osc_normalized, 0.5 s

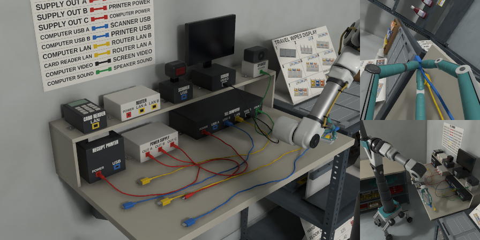R 137 -656 914, -43 -85 -31, 14 28 -95, 5, tips 0 -8 200, 8 4 201, -7 5 201. Base. Camera 107 860 1621, 35 -84 -42, -93 -38 -1

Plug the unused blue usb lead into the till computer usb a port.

[0.260, 0.130, 0.070, 0.085, -0.082, 0.517, 1.00, 0.000, 0.000, 0.000, 0.000, 0.000, 0.000, 0.000, 0.000, 0.000, 0.000, 0.000, 0.000]
